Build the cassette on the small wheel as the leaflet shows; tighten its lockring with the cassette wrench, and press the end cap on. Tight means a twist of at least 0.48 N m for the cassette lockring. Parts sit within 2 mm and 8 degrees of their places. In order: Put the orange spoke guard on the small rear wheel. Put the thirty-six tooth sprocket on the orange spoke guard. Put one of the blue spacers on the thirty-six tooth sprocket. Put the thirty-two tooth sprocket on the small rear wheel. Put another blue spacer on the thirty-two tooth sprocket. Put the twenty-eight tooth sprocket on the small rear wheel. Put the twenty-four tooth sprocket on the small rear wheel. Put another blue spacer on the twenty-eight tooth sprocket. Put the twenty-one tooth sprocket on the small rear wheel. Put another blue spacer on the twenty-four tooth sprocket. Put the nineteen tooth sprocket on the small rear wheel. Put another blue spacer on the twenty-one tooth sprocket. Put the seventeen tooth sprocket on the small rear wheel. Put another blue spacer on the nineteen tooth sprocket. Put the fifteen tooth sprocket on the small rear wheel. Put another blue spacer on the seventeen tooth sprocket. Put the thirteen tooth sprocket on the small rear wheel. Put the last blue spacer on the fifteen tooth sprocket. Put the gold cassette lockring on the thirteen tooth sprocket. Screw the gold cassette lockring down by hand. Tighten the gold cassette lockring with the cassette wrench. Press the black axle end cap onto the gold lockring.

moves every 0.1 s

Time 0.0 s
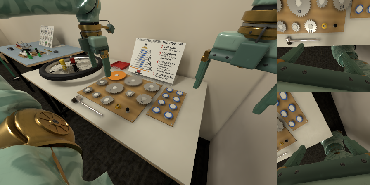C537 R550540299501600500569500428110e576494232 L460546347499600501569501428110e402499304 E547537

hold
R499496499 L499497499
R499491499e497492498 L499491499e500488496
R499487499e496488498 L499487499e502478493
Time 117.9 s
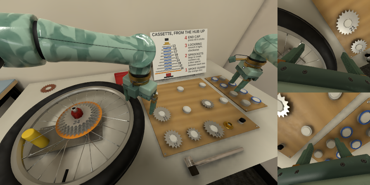C543 R632593362500600500525500597063e620547292 L499582318500600500583500444107e439512282 E486543

hold
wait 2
B500497500
B500488500
B501476500
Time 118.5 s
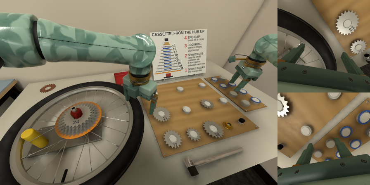C543 R632593362500600500525500597063e621547292 L500582318500600500583500444107e440512283 E486543

B501465500
B501459500
B501456500
B501459500
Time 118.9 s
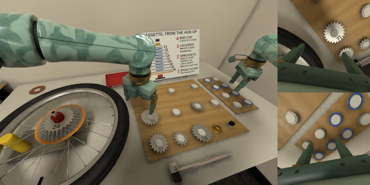C543 R632593362500600500525500597063e620547292 L499582318500600500583500444107e439512282 E486543

B500466501
B500476500
hold
R498498499
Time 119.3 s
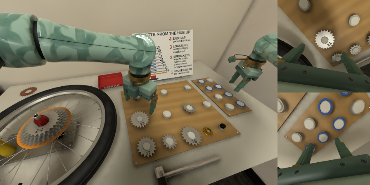C543 R632594362500600500525500597063e619547292 L499582318500600500583500444107e438512282 E486543

hold
hold
hold
hold
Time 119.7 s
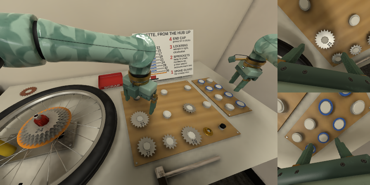C543 R632594362500600500525500597063e620547292 L499582318500600500583500444107e438512282 E486543

hold
L500513499500496500500
R500502499 L502527500500491500500
R501512498 L502539500500487500500
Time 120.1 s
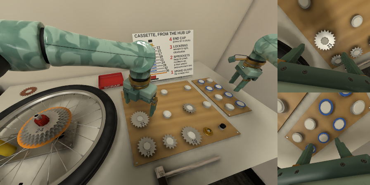C543 R632594362500600500525500597063e620547292 L500588318500600500586500449107e439515283 E486543

R503522497 L502542500501486500500
R503525497500501500500 L502537499501489500500
R502522498 L501527499500493499500
R501518499 L500519500
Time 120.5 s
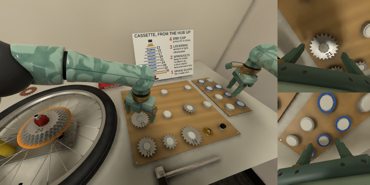C543 R633602361500600500525500597063e620550290 L500602318500600500593500462107e442522286 E486543

R500515499 L500515500
R500509499 L500509499
R500503499500500500473 L500503499501500500473
hold
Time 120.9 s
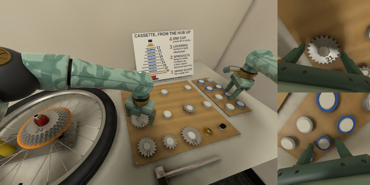C543 R633608361500600500525500597062e620552290 L501608318500600499593500464104e442525286 E486543

hold
hold
R500497500 L500497499500501500500
R500489499 L500489499500502500500
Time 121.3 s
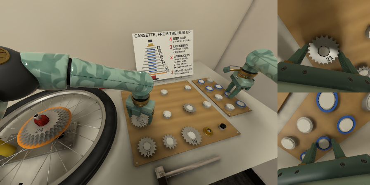C543 R633607361500600500525500597043e620551290 L501607318500600500593500463087e442525286 E486543

R500477499501500500490 L500477499500504500490
R500460499 L500460499500510501500
R499448499 L500448499500514501500
R500451499 L500451499499514500500e497477493
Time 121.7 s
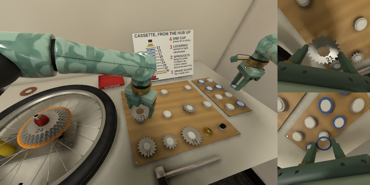C543 R633590361500600501526499597043e621547290 L501590318500600501586500450087e440517284 E486543

R500462499 L500463499499511500500e500481494
R500480500 L500479500e500489496
R500493500 L500492500500502500500
hold
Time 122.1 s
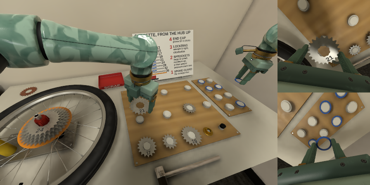C543 R633583362500600500526500597043e620544292 L501582318500600500582500443087e440512283 E486543

R500499499
hold
R500499499
hold
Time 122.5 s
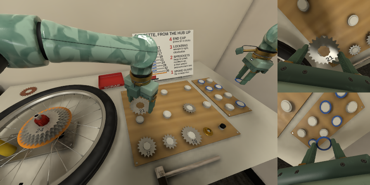C543 R633583361500600500526500597043e620544292 L501582318500600500582500443087e440512283 E486543

hold
R501500499 L501499500
hold
hold
R500499500
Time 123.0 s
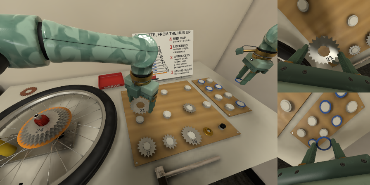C543 R633583361500600500526500597043e620544292 L501582318500600500582500443087e440513283 E486543

hold
B500504500
B500516500
B500532500
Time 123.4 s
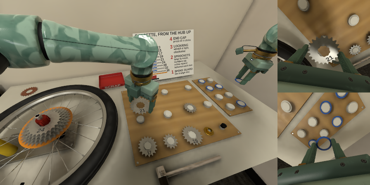C543 R633583361500600500526500597043e618544291 L501583318500600500582500443087e438513282 E486543

R496496498500500499500 B500545500
B500550500
B500548500
B500539500
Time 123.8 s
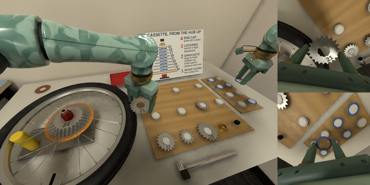C543 R634583361500600500526500597043e620544292 L501582318501600500582500443087e440513283 E486543

B500523500
hold
L503500500500500501500
hold
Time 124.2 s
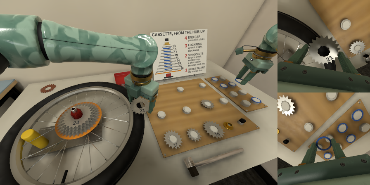C543 R633583361500600500526500597043e619544292 L501583318500600500582500443087e440513283 E486543

hold
hold
hold
hold
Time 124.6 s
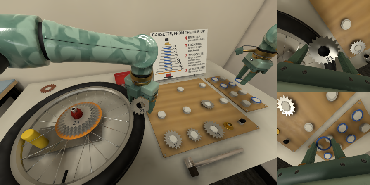C543 R633583361500600500526500597043e620544292 L501583318500600500582500443087e440513283 E486543

R486498496 L486492496
R469497491 L471484493
R451496485 L455476489
R440496482 L446472487
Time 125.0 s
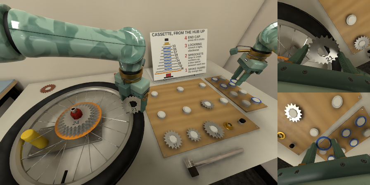C543 R622582358501600501526499597043e623544287 L490577316500600501582500443087e429508279 E486543

R434497480 L440471486
R433497480 L438473485
R433497480 L436480484
R433497480 L434487485
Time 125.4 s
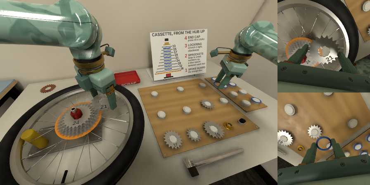C543 R599581351501600501526499597043e624544286 L469567310501600501582500443087e407503267 E486543

R432497480 L433494484
R432497480499500501500 L432497484
R433497480 L433498484
R433497480 L433499484
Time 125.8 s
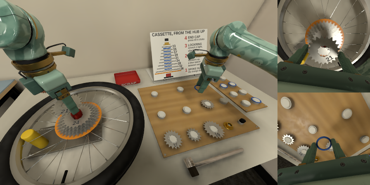C543 R571581343501600501526499597043e618543294 L441565304501600501582500443087e387507251 E486543

R433497481 L433499484
R432497480499500501500 L432499484499500501500
R432496480 L434499484
R433496480 L438499485
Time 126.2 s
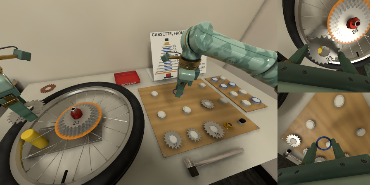C543 R540579334501600500526500597043e604541306 L411565296501600501582500443087e374514234 E486543

R434495480 L450499488
R434493481 L465499492
R434492481e444489521 L482499496
R434491481e440490517
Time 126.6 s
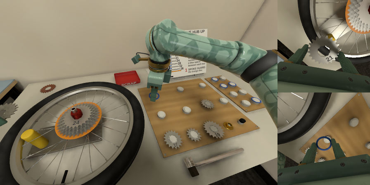C543 R516577327501600500526499597043e582536316 L396565292500600501582500443087e370519225 E486543

R434490480e438489512 L499499499
R434489480e437488506
R434488481500500501500e436487500
R434487481e435489495
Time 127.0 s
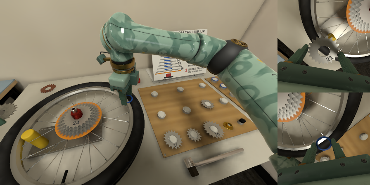C543 R489574319501600500526499597043e556531319 L395565292500600500582501443087e370519225 E486543

R434488481
R434488481
R435488481500500501500
R440491482
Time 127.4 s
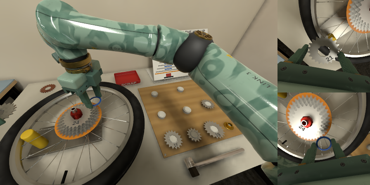C543 R458568310502600500526500597043e529525311 L395565292499600500582501443087e370519225 E486543

R454501486
R469512491
R485519496500500502500
R494521499
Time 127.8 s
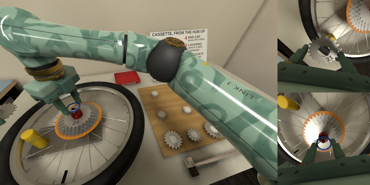C543 R445570305501600500526500597043e515528304 L395565292500600500582501443087e370519225 E486543

R499514500
hold
hold
hold
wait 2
